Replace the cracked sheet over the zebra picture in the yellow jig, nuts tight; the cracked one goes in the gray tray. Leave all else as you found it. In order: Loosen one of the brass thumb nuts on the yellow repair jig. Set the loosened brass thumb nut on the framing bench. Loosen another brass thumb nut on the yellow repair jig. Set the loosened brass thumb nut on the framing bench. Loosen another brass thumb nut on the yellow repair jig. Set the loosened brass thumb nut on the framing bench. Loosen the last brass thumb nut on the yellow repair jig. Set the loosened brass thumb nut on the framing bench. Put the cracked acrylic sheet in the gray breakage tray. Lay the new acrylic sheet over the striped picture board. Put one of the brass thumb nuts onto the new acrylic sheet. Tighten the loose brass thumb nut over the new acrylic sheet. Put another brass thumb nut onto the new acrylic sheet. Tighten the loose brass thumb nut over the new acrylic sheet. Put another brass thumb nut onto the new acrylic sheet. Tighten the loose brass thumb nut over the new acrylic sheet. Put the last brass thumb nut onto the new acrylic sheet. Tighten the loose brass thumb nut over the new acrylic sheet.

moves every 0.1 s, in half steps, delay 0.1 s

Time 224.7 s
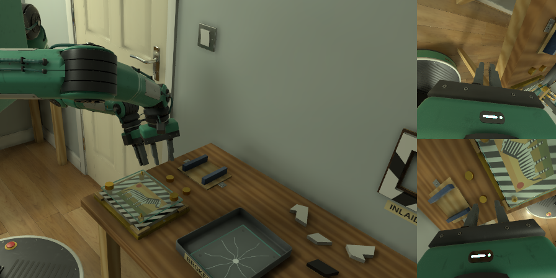C530 R479664491514599494413510452038e446567415 L458691525535586464561450439012e363658597

R510538510505466514500
R503540506503484506500
R500540500501494501500
R499528499
hold
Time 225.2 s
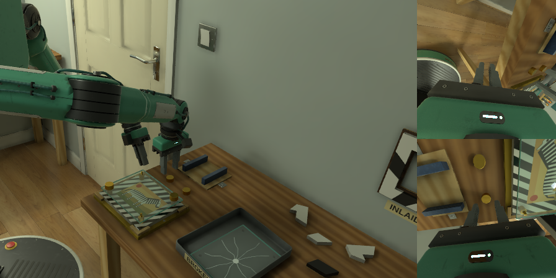C530 R482675495500600500430500429038e447580417 L458691525535586464561450439012e362658597

hold
hold
hold
R500510494
R502522493499500499500
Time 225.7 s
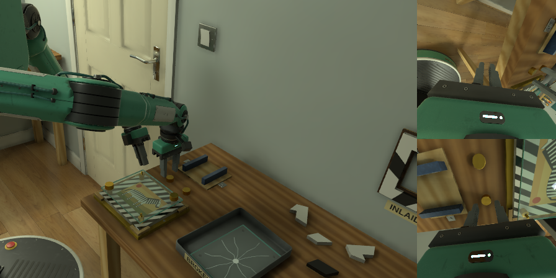C530 R482676495500600500430500429038e446581417 L458691525535586464561450439012e362658597

R502526496
R499522499
R499512499
hold
hold
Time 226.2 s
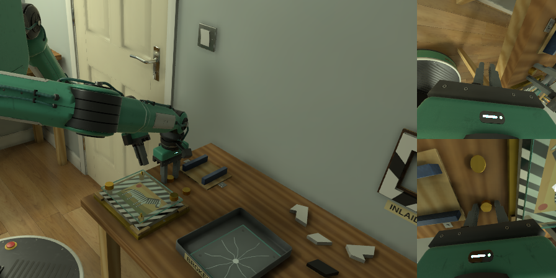C530 R483682494500600500430500429038e446585418 L458691525535586464561450439012e362658597

hold
R497498500500500500462
hold
hold
R497498497
R497484497e501484501
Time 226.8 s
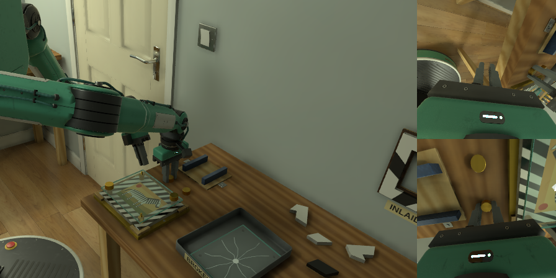C530 R483682494500600500430500429024e446586419 L458691525535586464561450439012e362658597

R499458499
R499440499499496499500
R494438494496486496500
R492444491490464490500
R490452490483436483500e498446504
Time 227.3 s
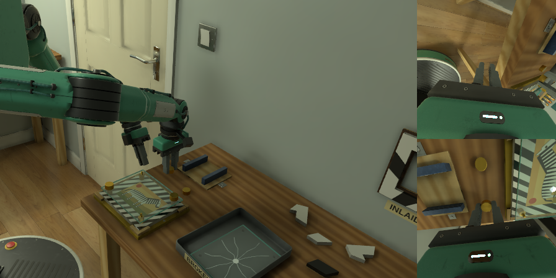C530 R483672494502600498433500425024e447577417 L458691525535586464561450439012e363658597

R485458487475416477500e497438511
R479458484470406474500e495436515
R472460482465402481500e493436515
R464464479462404489500e491442517
R455474479466404502500e492454497
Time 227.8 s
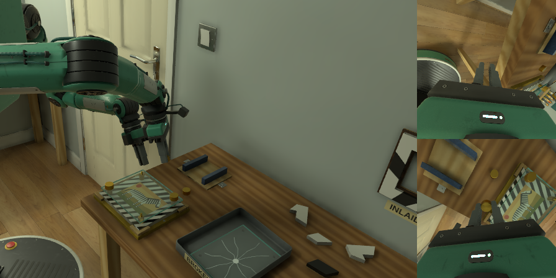C530 R478660490528595486504484401024e446560419 L458691525535586464561450439012e363658597

R447488479477404522500e495476472
R444506482491412537500e500502448
R448522486506426547500
R458530490512446544500
R473530495511466531500
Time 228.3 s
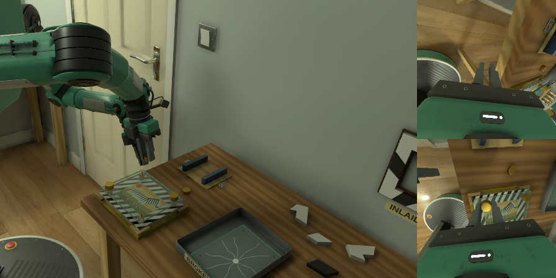C530 R465659485516598494579483442024e445556410 L458691525536586464561450439012e363658597

R483526500505482517500
R490524498503492509500
R496518498
R497510497
hold
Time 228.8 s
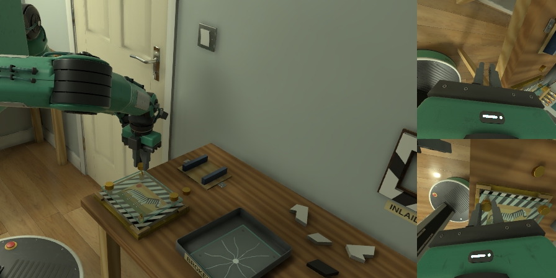C530 R461667485500600500590500456024e445566404 L458691525535586464561450439012e363658597

hold
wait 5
R499502496
R499504496
R499504496
R499504499
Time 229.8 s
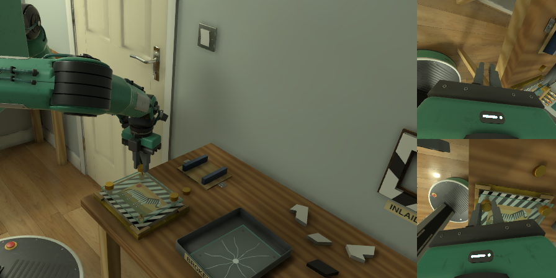C530 R461668485500600500590500456024e446567404 L458691525535586464561450439012e363658597

R499508499e501504507
R499510499
R499508499
hold
hold
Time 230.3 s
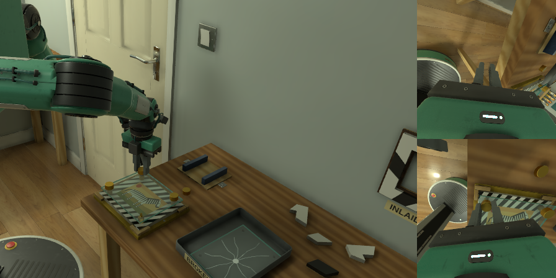C530 R461670484500600500590500456024e446568405 L458691525535586464561450439012e363658597

hold
R496500498500548500500
R494500500500596500500e500496503
R494500500501612501500e500492506
R494500500500614503500
